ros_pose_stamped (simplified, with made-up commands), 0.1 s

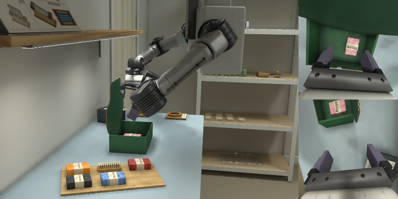R 349 -211 174, 11 49 -87, 98 -21 0, 94. L 356 30 135, 43 -9 -90, -19 -98 0, 76. Base. Camera 419 1539 524, -9 -97 -21, -100 8 2
right_pose: {position: {x: 0.3489, y: -0.2109, z: 0.1743}, orientation: {x: -0.752, y: -0.607, z: -0.202, w: 0.160}}
right_gripper: {position: 0.0940}
left_pose: {position: {x: 0.3559, y: 0.0304, z: 0.1354}, orientation: {x: 0.970, y: -0.093, z: 0.224, w: 0.023}}
left_gripper: {position: 0.0763}
base: {forward: 0.0000, left: 0.0000, turn_left: 0.000}

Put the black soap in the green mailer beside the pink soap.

right_pose: {position: {x: 0.3488, y: -0.2106, z: 0.1744}, orientation: {x: -0.752, y: -0.607, z: -0.202, w: 0.160}}
left_pose: {position: {x: 0.3638, y: 0.0808, z: 0.1454}, orientation: {x: 0.971, y: -0.077, z: 0.225, w: 0.015}}
left_gripper: {position: 0.0815}
